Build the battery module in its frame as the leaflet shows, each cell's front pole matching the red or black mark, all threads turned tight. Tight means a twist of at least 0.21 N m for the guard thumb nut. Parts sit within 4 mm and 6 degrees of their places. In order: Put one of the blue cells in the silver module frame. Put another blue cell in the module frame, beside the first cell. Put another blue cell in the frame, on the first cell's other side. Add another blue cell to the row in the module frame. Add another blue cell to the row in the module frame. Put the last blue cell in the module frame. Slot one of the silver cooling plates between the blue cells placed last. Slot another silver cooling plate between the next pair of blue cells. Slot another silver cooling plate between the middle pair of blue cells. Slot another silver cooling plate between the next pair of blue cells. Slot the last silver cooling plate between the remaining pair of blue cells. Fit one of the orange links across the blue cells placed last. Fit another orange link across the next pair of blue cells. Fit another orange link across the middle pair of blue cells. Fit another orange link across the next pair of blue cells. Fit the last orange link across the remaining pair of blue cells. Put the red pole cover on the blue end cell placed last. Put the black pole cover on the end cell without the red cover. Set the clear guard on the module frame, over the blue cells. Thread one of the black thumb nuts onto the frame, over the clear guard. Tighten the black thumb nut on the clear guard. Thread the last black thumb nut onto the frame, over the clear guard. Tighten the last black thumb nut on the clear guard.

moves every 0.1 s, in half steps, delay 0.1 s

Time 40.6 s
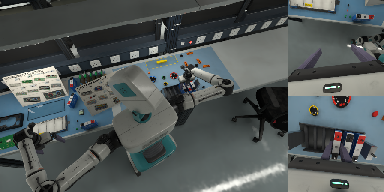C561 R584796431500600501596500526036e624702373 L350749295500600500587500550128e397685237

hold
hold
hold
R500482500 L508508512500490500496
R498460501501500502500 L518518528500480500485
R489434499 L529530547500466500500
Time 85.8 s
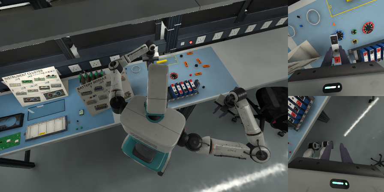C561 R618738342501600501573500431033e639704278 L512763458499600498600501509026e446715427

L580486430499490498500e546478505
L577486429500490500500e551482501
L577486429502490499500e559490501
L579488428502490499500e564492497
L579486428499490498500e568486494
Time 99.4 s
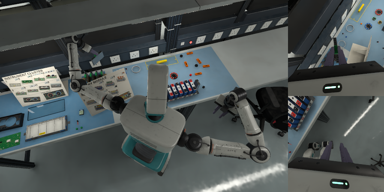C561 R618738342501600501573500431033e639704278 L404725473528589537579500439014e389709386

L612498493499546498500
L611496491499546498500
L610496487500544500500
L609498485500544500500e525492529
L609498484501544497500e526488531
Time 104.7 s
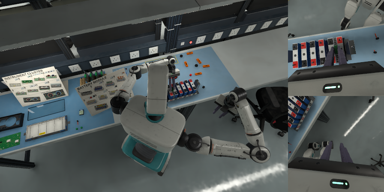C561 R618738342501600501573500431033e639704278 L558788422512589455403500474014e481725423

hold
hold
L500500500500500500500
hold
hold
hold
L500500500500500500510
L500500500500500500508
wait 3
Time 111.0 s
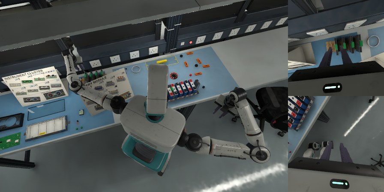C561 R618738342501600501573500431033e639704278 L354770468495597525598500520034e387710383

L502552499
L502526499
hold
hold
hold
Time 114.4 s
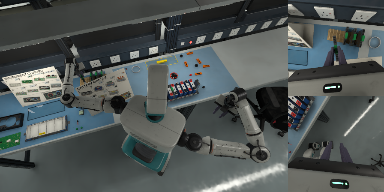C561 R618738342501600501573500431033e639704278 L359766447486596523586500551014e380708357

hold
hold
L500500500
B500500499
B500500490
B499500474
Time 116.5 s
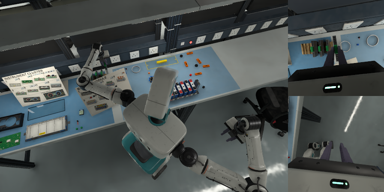C561 R621738305501600500548500413033e622704237 L408765480493597525596500527014e399707390

L587494493
L598494489
L602494488
L604494487
L603494486
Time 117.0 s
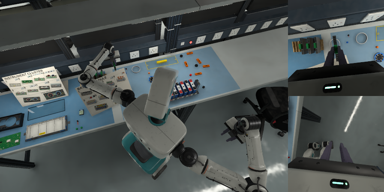C561 R621738305501600500548500412033e622704237 L431764478492597525596501527014e401706395

L602494484
L602492482
L601494480
L600494478
L602494475
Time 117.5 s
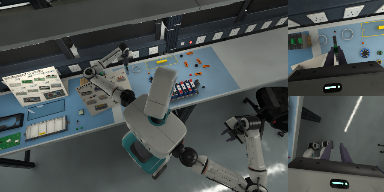C561 R621738305501600500548500412033e622704237 L459762474492596525596501527014e408707407

L601494474
L598494472
L598494470
L600494470
Re500502500 L599494468e572506549
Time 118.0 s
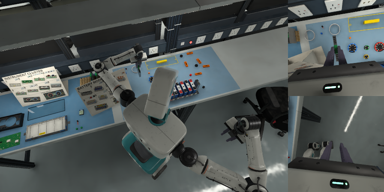C561 R621738305501600500548500412033e622704237 L486761466492597525596501527014e423710422

L598494464
L595492463
L595496463
L596494460
Re500502500 L595494456e589490524
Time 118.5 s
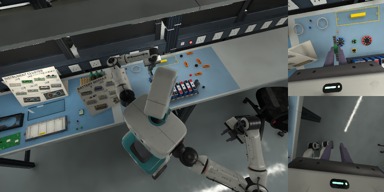C561 R621738305501600500548500412033e622704237 L513760457492597525596501527014e445713435

Re500502500 L594494455e586468517
L592494455e582454510
L592494453e588460503
L591494451e586466498
L590494450e588466491
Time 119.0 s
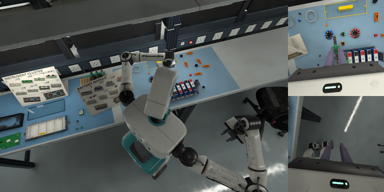C561 R621738305501600500548500412033e622705237 L538758445492596525596501527014e470705439

L588492448e592478485
L587496446e586476479
L582512448e580478474
L570524457e568496476
L543534472e542508486
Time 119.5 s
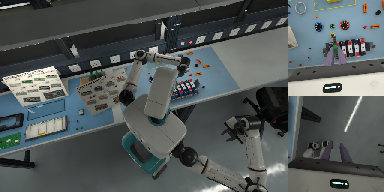C561 R621738305501600500548500412033e622705237 L562758431492596525596501527014e495698434

L518538490
L504524499
hold
hold
hold
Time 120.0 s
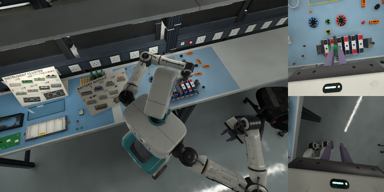C561 R621738305501600500548500412033e622705237 L568765427493597525596500527014e501700432

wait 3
L499514498
L499528498
L500532500
L500530500
L500542500
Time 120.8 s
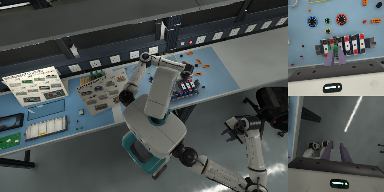C561 R621738305501600500548500412033e622705237 L568770427493597525596500527014e501703432

L500556500
L499564498
L499562498
L500548500
L500532500
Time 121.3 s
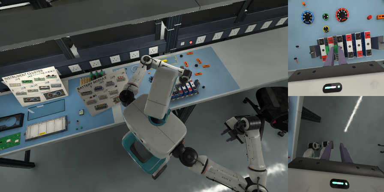C561 R621738305501600500548500412033e622705237 L568785427493597525596500526014e502710432

L500514500e500500500
hold
hold
hold
L500502500500500500510
L500502500500500500508
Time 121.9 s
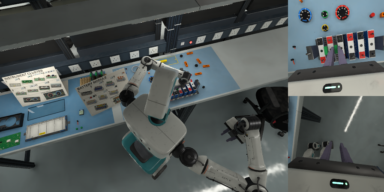C561 R621738305501600500548500412033e622705237 L568789427493597525596500527014e502712432

hold
hold
hold
hold
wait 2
L500480500
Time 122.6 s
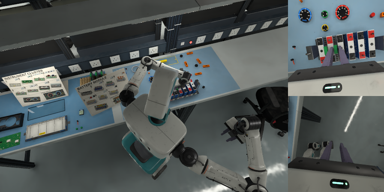C561 R621738305501600500548500412033e622705237 L568789427493597525596500527022e502712432

L500458500
L500430500
L496412501
L481408513e477456506
L462420526e455456511
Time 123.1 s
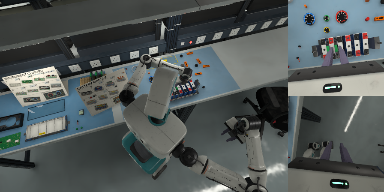C561 R621738305501600500548500412033e622705237 L568775427493597525596500527022e501706433

L440452542
L423484552
L415502559500502500500
L413508560500502500503
L412510558
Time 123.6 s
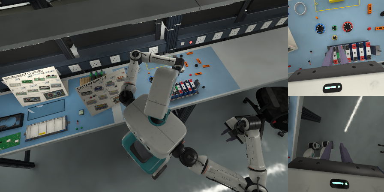C561 R621738305501600501548500413033e622705238 L551764439494597525597499526022e482701437

L414508557e411506501
L413508555e411504495
L411508554e409510489
L408510551501502502500e414512483
L409510549
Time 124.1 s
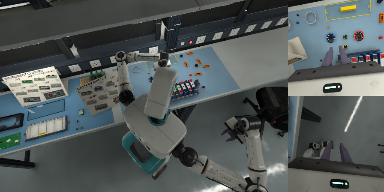C561 R621738305501600501548500412033e622705237 L527767454494597525597499525025e456704437

L408508547
L406508545
L404510542
L404510540501500502503
L402508536
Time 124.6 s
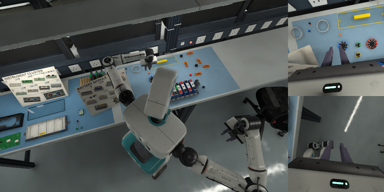C561 R621738305501600501548500412033e622705237 L501769466494597525597500524025e433708429

L401510532500502500500
L400510530
L400510528
L399510526
L397510521501500502500
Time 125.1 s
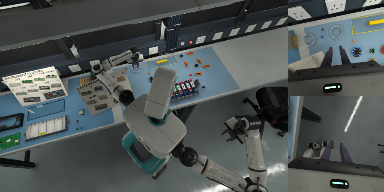C561 R621738305501600501548500412033e622705237 L474772475495597525597499523028e416712416

L398510516e461516450
L397510514501500502503
L398510512
L395510509500502500500
L396508506
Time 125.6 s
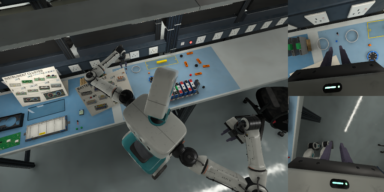C561 R621738305501600501548500412033e622705237 L446775480494597525597500523030e405715403

L398510504e480514460
L396510500501500502500
L395510496
L396510494501500502503
L397510491
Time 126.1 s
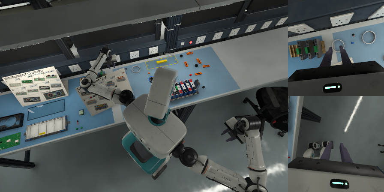C561 R621738305501600500548500412033e622705237 L418777480495597525598500521031e400718392

L397510489
L395510485501502502500e493510473
L399510482e495514479
L400510480
L402508479
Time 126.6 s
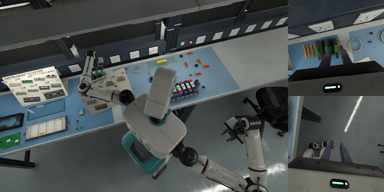C561 R621738305501600501548500412033e622704237 L390780476495597525598500520034e397719385

L405508478
L426508481
L451506487
L475502494
hold
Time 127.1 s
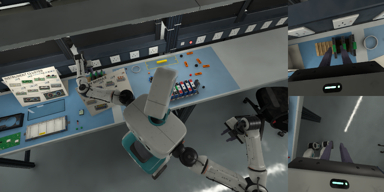C561 R621738305501600501548500412033e622705237 L368782471495597525598500520034e397720384

hold
L501500502500500500500
L500500500
hold
hold
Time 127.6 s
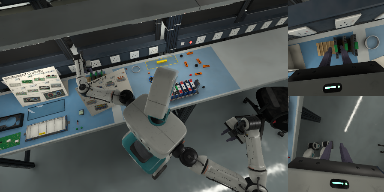C561 R621738305501600500548500412033e622705237 L367782471495597525598500520034e397720384

L498512501
L499526503
L499534503
L500536500
L500534500
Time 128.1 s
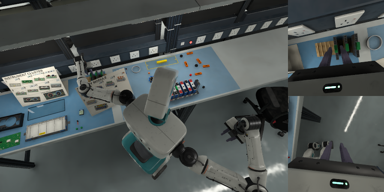C561 R621738305501600500548500413033e622705237 L367788472495597525598500520034e397721384

L500528500
L500516500
hold
hold
L500498500500500500472
hold
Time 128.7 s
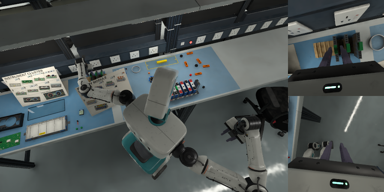C561 R621738305501600500548500412033e622705237 L367793471495597525598500520034e398723385

hold
hold
hold
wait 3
L500482500
L500458500
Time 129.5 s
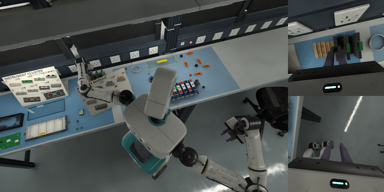C561 R621738305501600500548500412033e622705237 L367793471495597525598500520014e398723385

L500430500
L504410501
L523404505
L544414510
L570444518
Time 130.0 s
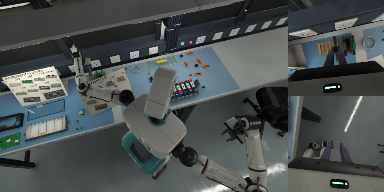C561 R621738305501600500548500412033e622705237 L369774472495597525598500520014e397716384

L592474521500498500500e502500506
L603490522
L605494521
L606494518
L605494516
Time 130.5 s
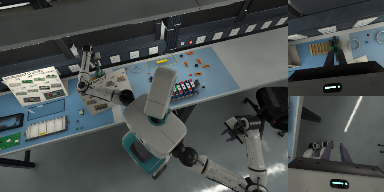C561 R621738305501600500548500413033e622704237 L392765477494597525598501521014e397714386

L606496512
L605496510499498498500e513502531
L606494508
L606492506
L605494504
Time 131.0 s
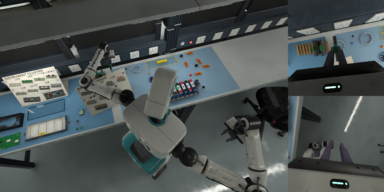C561 R621738305501600500548500412033e622705237 L421764481494597525597500522014e401713394

L606494501
L607494497
L606494493
L605494491500498500500
L605494491
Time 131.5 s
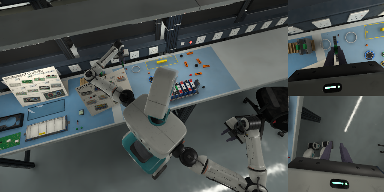C561 R621738305501600500548500412033e622705237 L450763480494597525597501522014e408711406

L605494487
L604494483499500498500
L603494479
L602494477
L603494475
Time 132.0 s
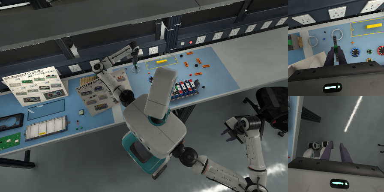C561 R621738305501600500548500412033e622705237 L479761476493597525597500524014e421710421

L603494473e568490542
L601494469500498500500e571488539
L601494467e576486537
L598494466e577492533
L599494462
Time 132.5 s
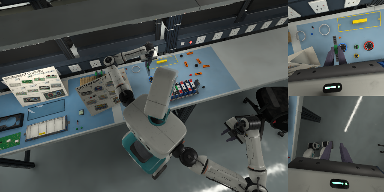C561 R621738305501600500548500412033e622705237 L507760469493597525597501525014e440708433

L598496458499500498500
L598494458
L596494454
L593496451e587488506
L592496449
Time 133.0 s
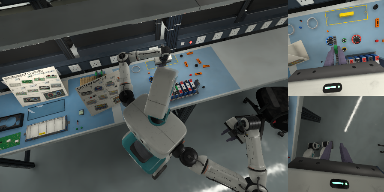C561 R621738305501600500548500412033e622704237 L534758457493597525597500525014e464707438

L592492449502498499500
L591494445
L590496443e586474481
L589496444499500498500e586472474
L587496446e582480469
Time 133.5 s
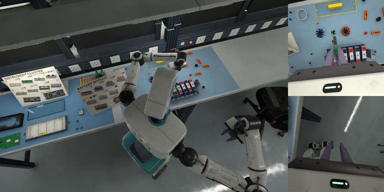C561 R621738305501600500548500412033e622705238 L559758443492596525597501526014e490703436

L584510448
L573524454
L546536469
L519538489
L504524499
